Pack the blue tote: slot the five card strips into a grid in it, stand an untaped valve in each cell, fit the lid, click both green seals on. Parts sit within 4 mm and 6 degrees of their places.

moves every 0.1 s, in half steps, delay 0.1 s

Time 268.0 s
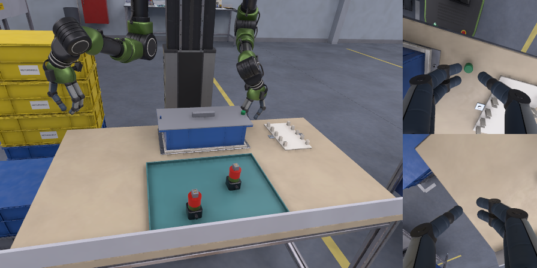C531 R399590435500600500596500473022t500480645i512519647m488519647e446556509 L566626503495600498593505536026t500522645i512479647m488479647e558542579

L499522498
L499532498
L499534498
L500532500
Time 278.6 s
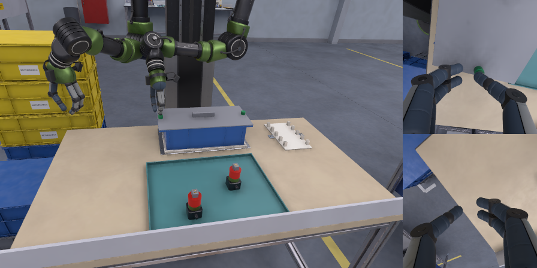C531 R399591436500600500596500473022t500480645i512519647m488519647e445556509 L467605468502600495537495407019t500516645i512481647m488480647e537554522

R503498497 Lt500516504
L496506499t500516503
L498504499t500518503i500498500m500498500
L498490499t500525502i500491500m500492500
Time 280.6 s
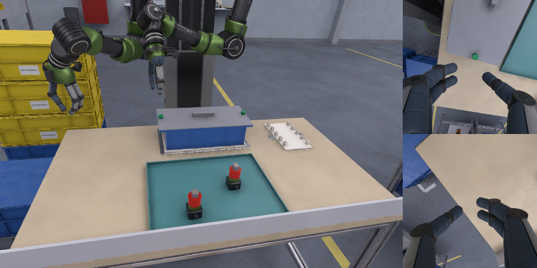C531 R399591435500600500596500473022t500480645i512519647m488519647e446556509 L468582468501600497537497407040t500529646i512472647m488472647e536553522

L603488517
L617486519
L621484518
L621484520
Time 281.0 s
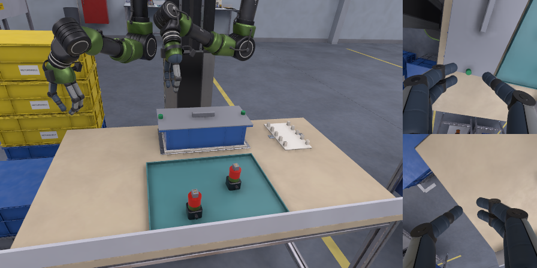C531 R399590435500600500596500473022t500480645i512519647m488519647e446556509 L483581470500600497537497407040t500529646i512472647m488472647e546555526

L617484519
L605486518
L589488516
L560492510
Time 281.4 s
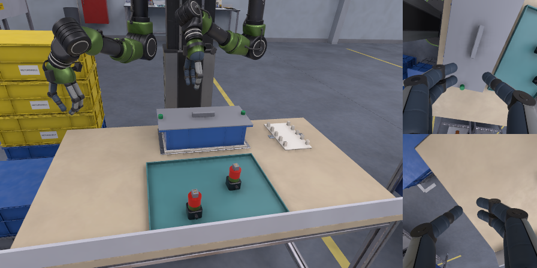C531 R399590435500600500596500473022t500480645i512519647m488519647e445556509 L501578473500600497537497407040t500529646i512472647m488472647e560555534

L531496506
hold
hold
hold
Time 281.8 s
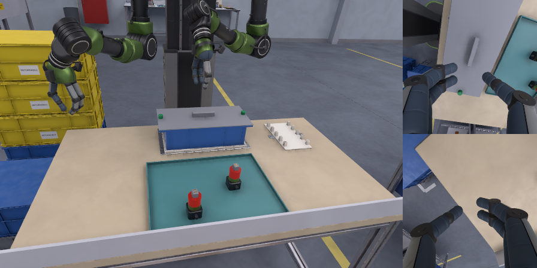C531 R399590435500600500596500473022t500480645i512519647m488519647e445556509 L506577473500600497537497407040t500529646i512472647m488472647e565555537

hold
hold
hold
hold
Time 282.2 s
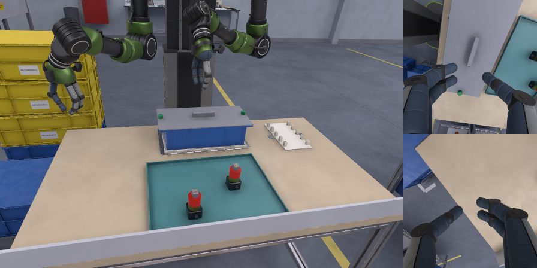C531 R399590435500600500596500473022t500480645i512519647m488519647e445556509 L506578473501600497537497407040t500529646i512472647m488472647e565555537

hold
hold
hold
hold
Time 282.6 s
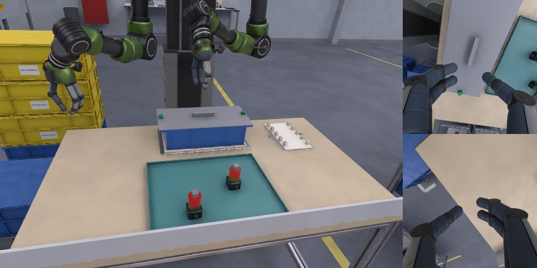C531 R399590435500600500596500473022t500480645i512519647m488519647e445556509 L506578473501600497537497407040t500529646i512472647m488472647e565555537

done
